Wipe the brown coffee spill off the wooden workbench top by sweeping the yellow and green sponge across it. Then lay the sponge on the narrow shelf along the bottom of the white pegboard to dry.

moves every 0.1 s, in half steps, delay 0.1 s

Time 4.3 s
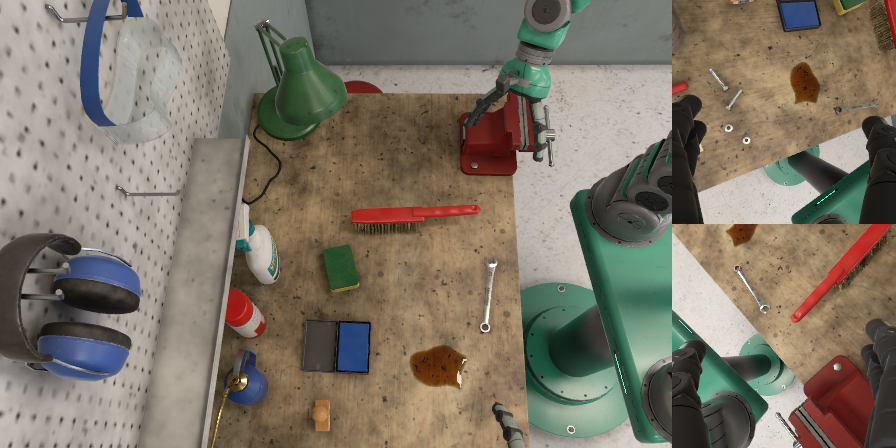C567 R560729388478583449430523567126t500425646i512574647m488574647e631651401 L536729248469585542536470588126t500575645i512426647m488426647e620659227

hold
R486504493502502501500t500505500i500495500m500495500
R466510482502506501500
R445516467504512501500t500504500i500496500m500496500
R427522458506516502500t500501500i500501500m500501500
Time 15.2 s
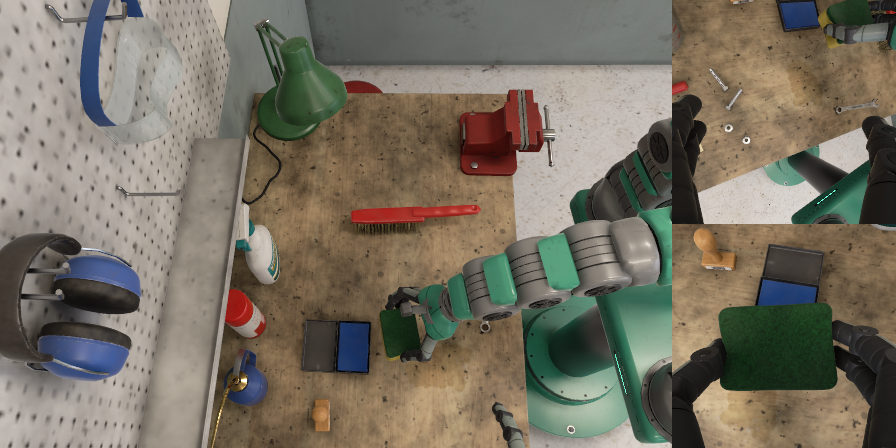C567 R506751306444583493487499599078t500448645i512543647m488543647e607680318 L536729248469585542536470588126t500575645i512426647m488426647e620659227

R454416556500506510500e481470531
R454418556499504509500m500498500
R454420561500504507500
R453418558500506507500
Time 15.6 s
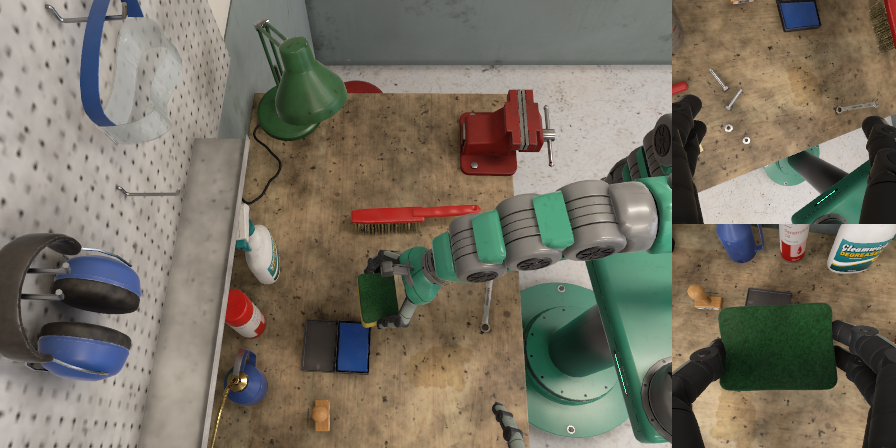C567 R497734319439579495490498599079t500448645i512543647m488544647e602672325 L536729248469585542536470588126t500575645i512426647m488426647e620659227

R453416555499506509500
R453418558499506509500m500497500
R453418558499504509500
R453420558500506510500
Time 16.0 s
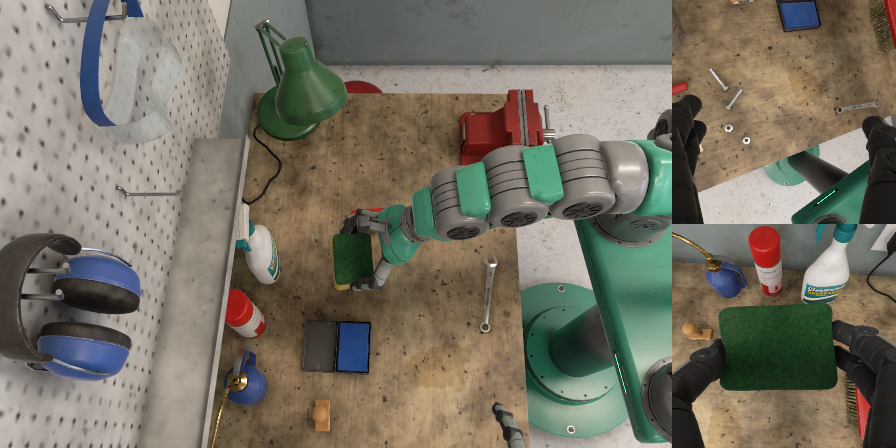C567 R487716331435576497494499600079t500448645i512543647m488544647e596665335 L536729248469585542536470588126t500575645i512426647m488426647e620659227

R452418557500506510500
R453418558499504509500i500497500
R452418557499504509500
R447422556499506509500
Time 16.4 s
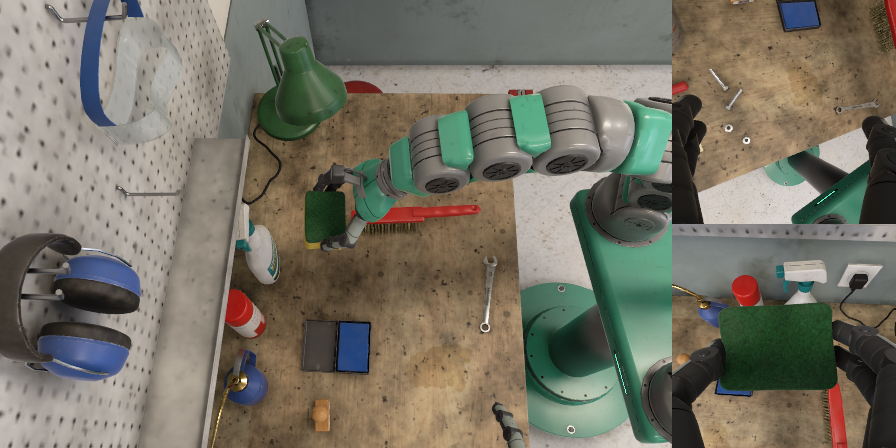C567 R477699343431572500498498600079t500448645i512543647m488544647e588659346 L536729248469585542536470588126t500575645i512426647m488426647e620659227

R439430550499506509500
R432444543500504510500
R427460535499504509500
R428476524498504511500
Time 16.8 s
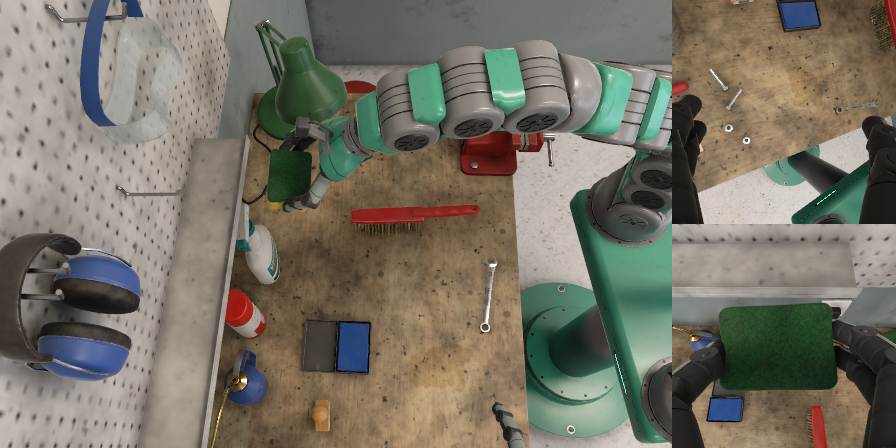C567 R465687352427568503502498600079t500448645i512543647m488544647e578658356 L536729248469585542536470588126t500575645i512426647m488426647e620659227

R429492515499504509500e429530541
R431498506499502509500e430530525
R427506504500502507500e427536515
R428510502500502507500e427542508
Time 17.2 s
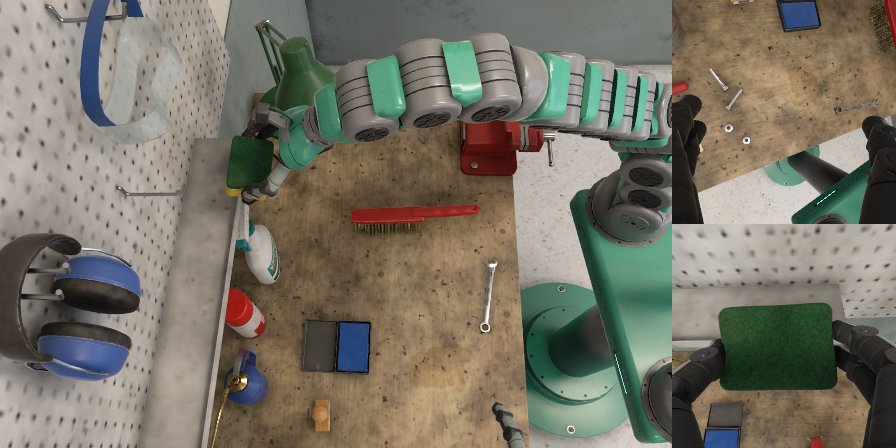C567 R448684355423564504505499600079t500448645i512543647m488544647e557667367 L536729248469585542536470588126t500575645i512426647m488426647e620659227

R435518504499504504500e428552506
R444522503499504504500e445544499
R462530498e478522493
R478536500501500503500e506502492
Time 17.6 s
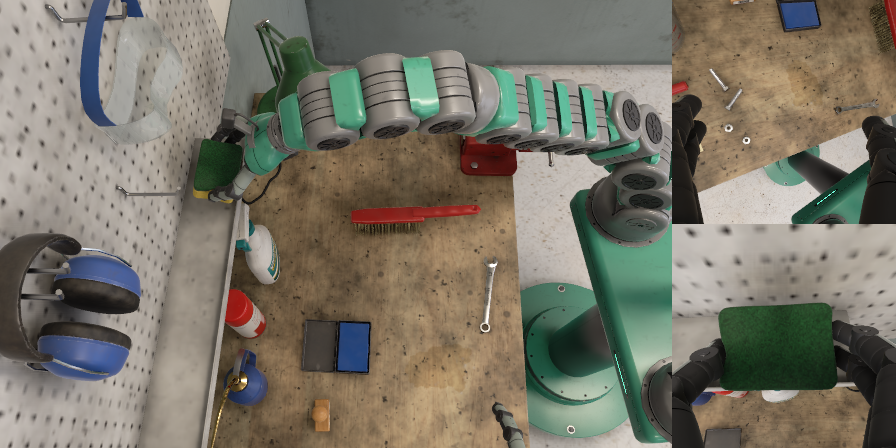C567 R436690356422562505507500600079t500448645i512543647m488544647e545676367 L536729248469585542536470588126t500575645i512426647m488426647e620659227

R490530500e515494493
R492528502
R490526500
R493520500
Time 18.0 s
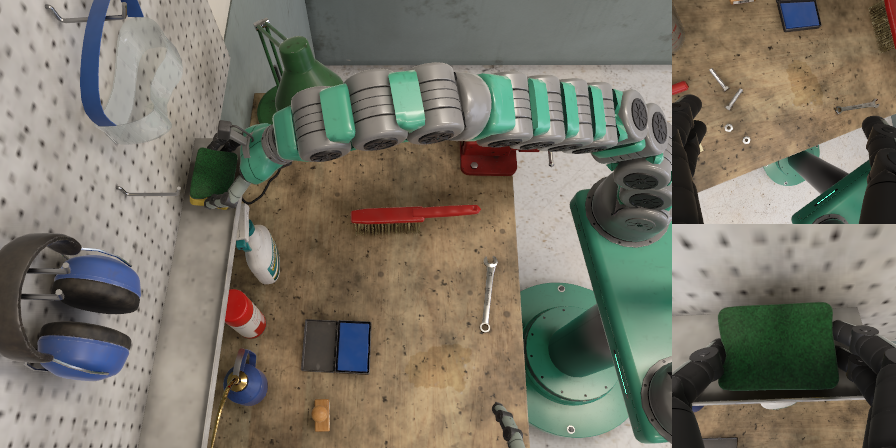C567 R434695356421562505507500600079t500448645i512543647m488544647e546676366 L536729248469585542536470588126t500575645i512426647m488426647e620659227

R496514499t500505501
R497506501m500496500
Ri500496499
Rt500506500m500495500
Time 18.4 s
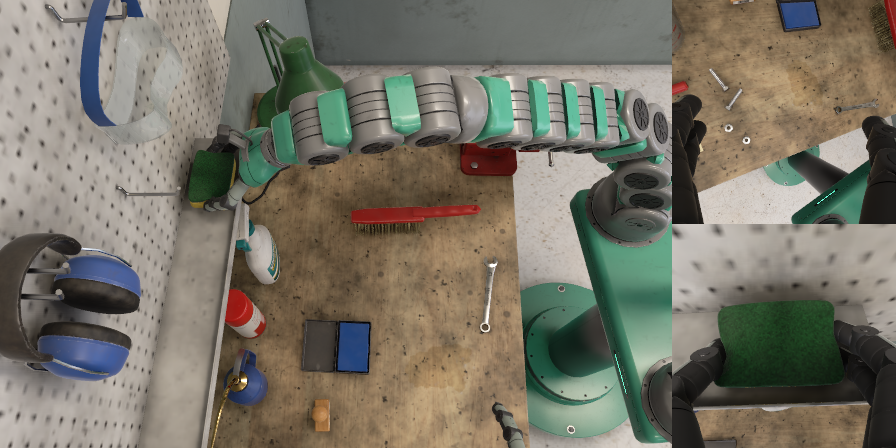C567 R434697356421561505507500600079t500448646i512543647m488544647e546676366 L536729248469585542536470588126t500575645i512426647m488426647e620659227

R500502500t500505500i500496500m500496500
Rt500497502i500506502m500505502
R500500500t500488502i500517502m500516502
Rt500479500i500527500m500528500
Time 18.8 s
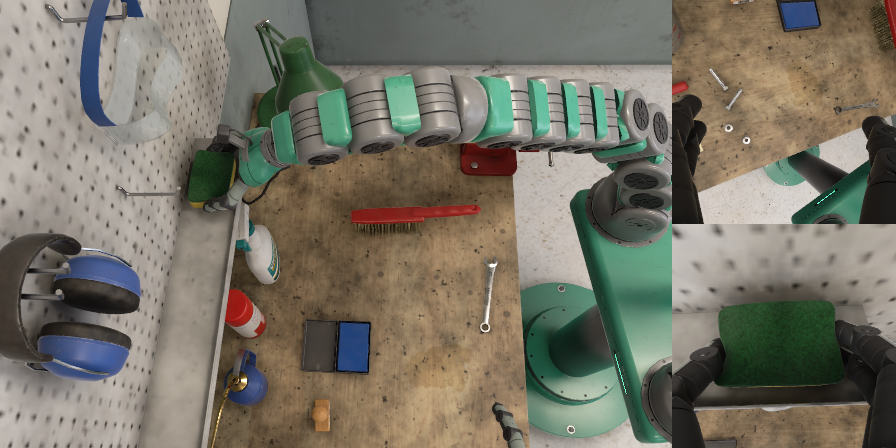C567 R434697356421561505507500600090t500443647i512550649m488549648e546676366 L536729248469585542536470588126t500575645i512426647m488426647e620659227

R500500500i500523498m500526498
R500498500t500488498i500515498m500521496
R504492501m500508498
R521480497t500499500m500501500
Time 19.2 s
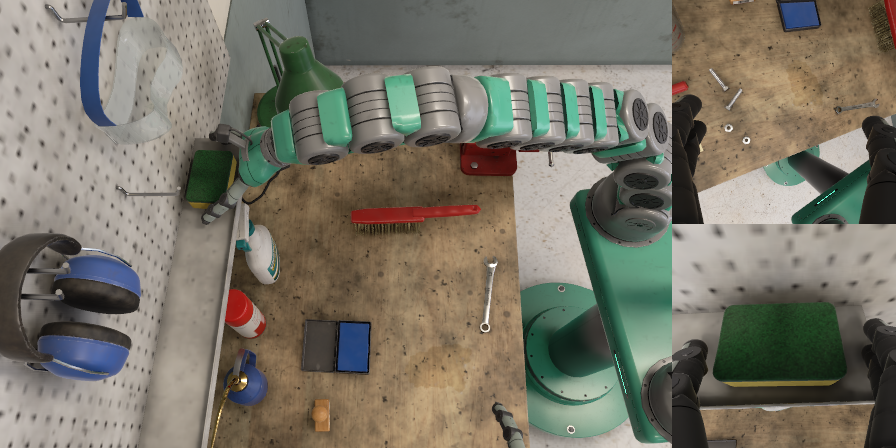C567 R434696356421562505507500600126t500425646i512574647m488577646e546676366 L536729248469585542536470588126t500575645i512426647m488426647e620659227

R542466495m500498501
R561464496m500498501e567452483
R570470497
R577478497m500499500
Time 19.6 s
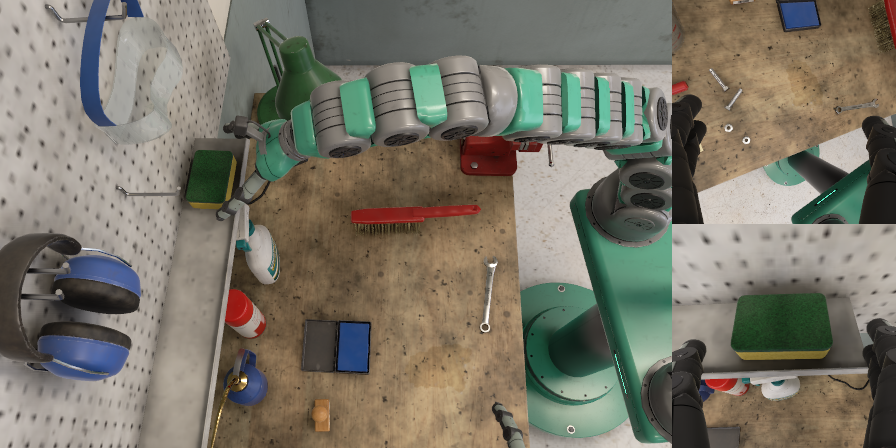C567 R445690356421561505507500600126t500425646i512575647m488575647e560666362 L536729248469585542536470588126t500575645i512426647m488426647e620659227

R583482491
R584486494
R574486495
R557490495
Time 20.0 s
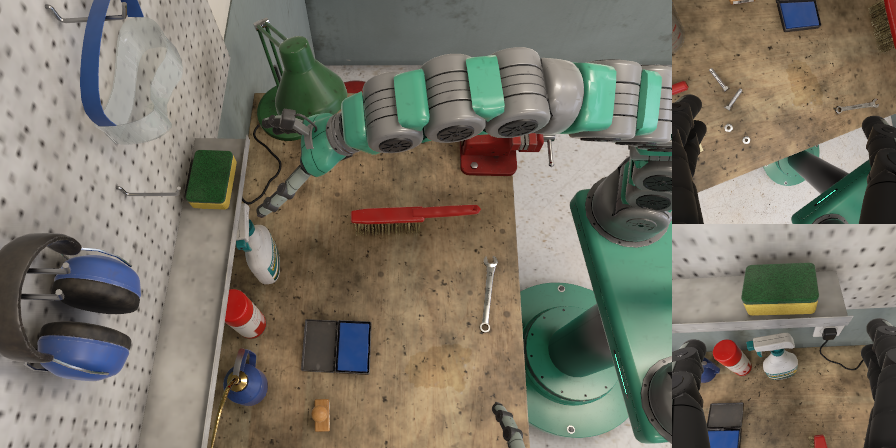C567 R462686354421561505506500600126t500425646i512575647m488574647e579657355 L536729248469585542536470588126t500575645i512426647m488426647e620659227

R531498497
hold
hold
R499502502
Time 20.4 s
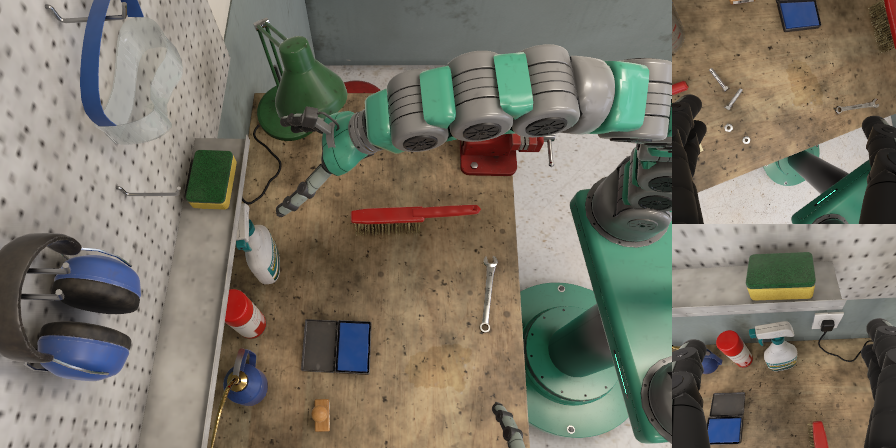C567 R466686354421561505507500600126t500425646i512575647m488574647e583655354 L536729248469585542536470588126t500575645i512426647m488426647e620659227

hold
hold
hold
hold
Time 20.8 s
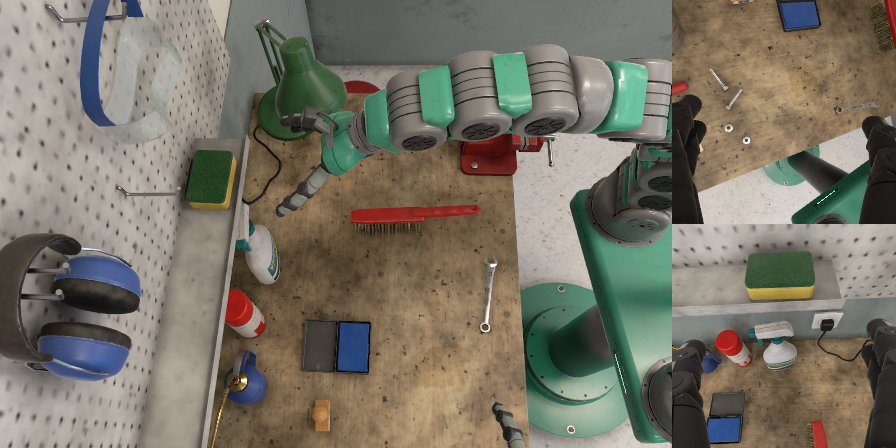C567 R466686354421561505507500600126t500425646i512575647m488574647e583655354 L536729248469585542536470588126t500575645i512426647m488426647e620659227

hold
hold
hold
hold
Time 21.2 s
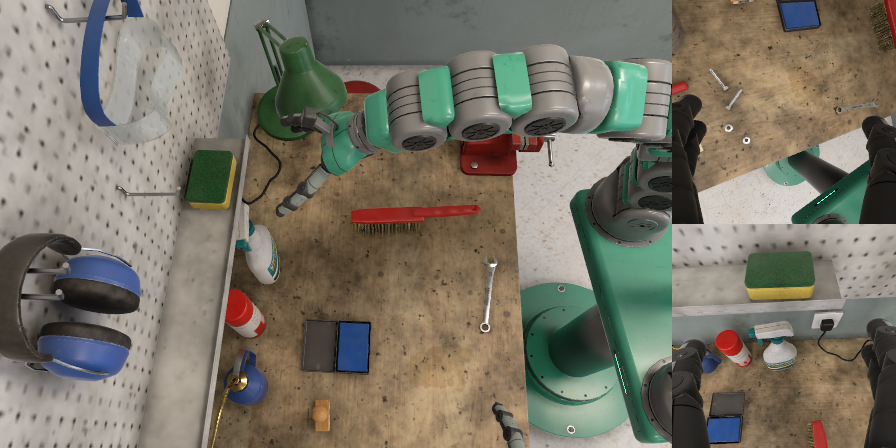C567 R466686354421562505507500600126t500425646i512575647m488574647e583655354 L536729248469585542536470588126t500575645i512426647m488426647e620659227

hold
hold
hold
hold
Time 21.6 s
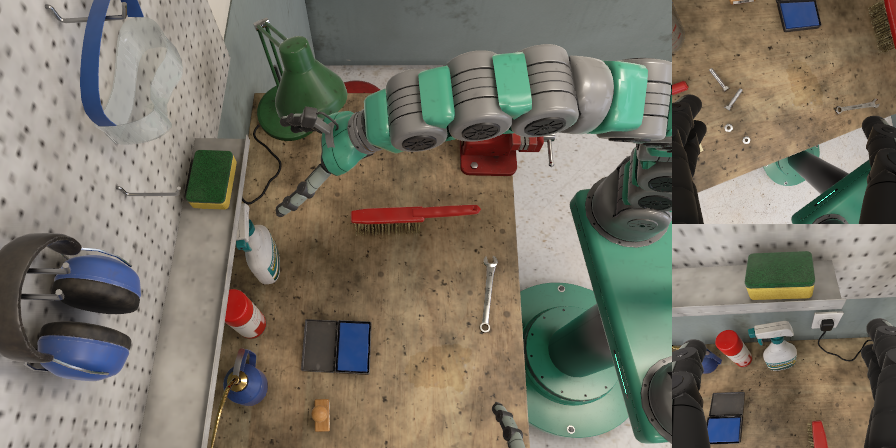C567 R466686354421562505507500600126t500425646i512575647m488574647e583655354 L536729248469585542536470588126t500575645i512426647m488426647e620659227

hold
hold
hold
hold
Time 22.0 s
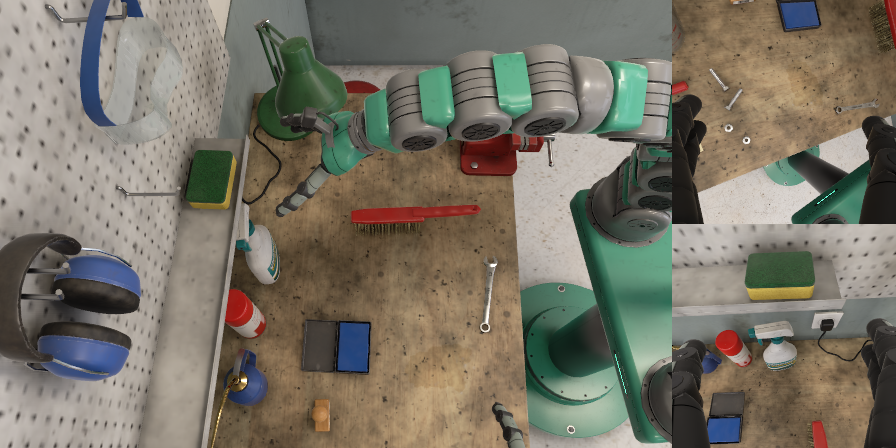C567 R466686354421561505507500600126t500425646i512575647m488574647e583655354 L536729248469585542536470588126t500575645i512426647m488426647e620659227

done
